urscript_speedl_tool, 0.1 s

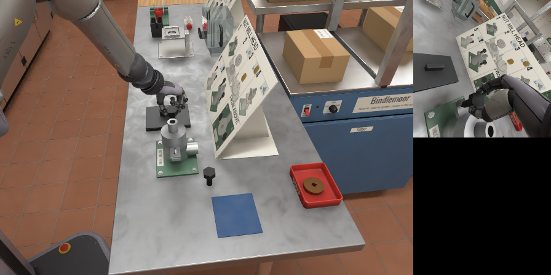R -105 552 714, 0 100 0, 83 0 56, 26, tips 13 20 104, 19 59 106, 5 58 105, -8 36 47. Base. Camera 1491, -1 68 73, 100 1 0

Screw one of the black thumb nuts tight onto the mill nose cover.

speedl(in_tool([0.001, -0.003, 0.025, 0.00, 0.00, 0.00]), a=5)
rq_move(221)
set_thumb([0.000, 0.000, 0.000])
set_index([0.000, 0.000, 0.000])
set_middle([0.000, 0.000, 0.000])
set_ring([0.000, 0.000, 0.000])
set_base([0.000, 0.000, 0.00])
